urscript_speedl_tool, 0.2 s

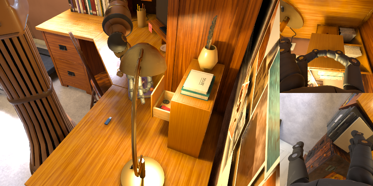R -693 461 160, 0 100 0, 94 0 33, 126, tips 0 -75 145, 23 74 147, 0 74 147, -23 74 147. L 16 569 654, 51 82 -27, 45 2 89, 0, tips 0 9 129, 23 -95 135, 0 -5 131, -23 -93 136. Camera 816, -3 67 75, 100 4 0

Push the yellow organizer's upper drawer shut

speedl(in_tool([0.000, 0.000, 0.000, 0.00, 0.00, 0.00]), a=5) # right
rq_move(0) # right
set_thumb([0.000, 0.000, 0.000]) # right
set_index([0.000, 0.000, 0.000]) # right
set_middle([0.000, 0.000, 0.000]) # right
set_ring([0.000, 0.000, 0.000]) # right
speedl(in_tool([-0.107, 0.002, 0.079, 0.13, 0.02, -0.01]), a=5) # left
rq_move(255) # left
set_thumb([0.000, 0.000, 0.000]) # left
set_index([0.000, 0.022, 0.019]) # left
set_middle([0.000, 0.000, 0.000]) # left
set_ring([0.000, 0.010, 0.008]) # left
